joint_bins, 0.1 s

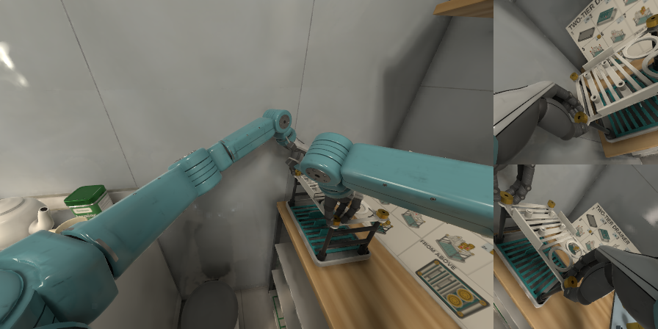R joints 115 -3 -95 78 70 -103 112, 558 28 186, 0 0 -100, 82 -57 0, 20, tips 14 29 125, 25 64 125, 6 64 125. L joints 96 21 -56 48 70 -72 -10, 729 183 187, 0 0 -100, -85 52 0, 20, tips 15 -28 125, 25 -63 126, 6 -63 125. Torso joints 209. Base. Head 34 29. Camera 186 51 508, 73 48 -49, 55 -83 0

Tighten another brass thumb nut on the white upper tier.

128 135 128 138 124 137 116 67 128 126 128 128 130 128 128 130 128 128 130 122 137 119 129 154 66 128 130 128 128 126 128 128 126 128 129 128 128 128 128 128
